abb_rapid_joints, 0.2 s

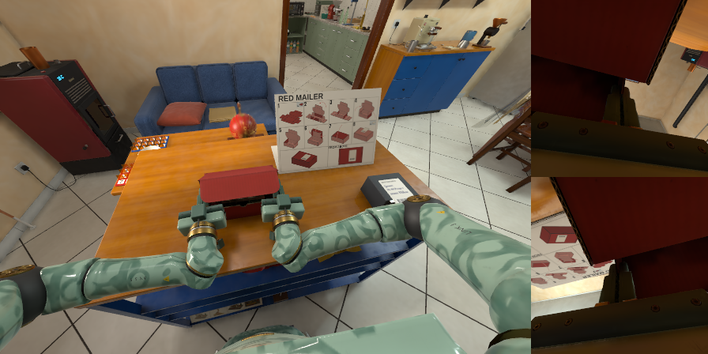R joints 59 30 -103 113 -4 -115 145, 496 -100 111, 100 -2 -1, 2 100 6, 2. L joints 52 33 -95 116 -9 -112 138, 492 119 115, 100 6 -1, -6 100 -5, 2. Torso joints 355. Base. Head -9 47. Camera 139 -12 532, 68 -10 -73, -15 -99 0
T_ROB_R: MoveAbsJ [59.0,29.8,-103.4,113.4,-3.9,-115.4,145.1], vmax, fine, tool0;
T_ROB_R: g_MoveTo 2.2;
T_ROB_L: MoveAbsJ [52.2,33.0,-95.4,116.0,-8.7,-112.2,137.8], vmax, fine, tool0;
T_ROB_L: g_MoveTo 2.1;
Set_torso [355.1];
Set_base [0.0,0.0,0.0];
Set_head [-8.6,46.8];

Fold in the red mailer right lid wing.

T_ROB_R: MoveAbsJ [58.3,29.3,-102.8,112.9,-3.5,-116.1,145.0], vmax, fine, tool0;
T_ROB_R: g_MoveTo 19.8;
T_ROB_L: MoveAbsJ [51.9,32.9,-95.0,116.2,-7.7,-112.4,137.5], vmax, fine, tool0;
T_ROB_L: g_MoveTo 0.0;
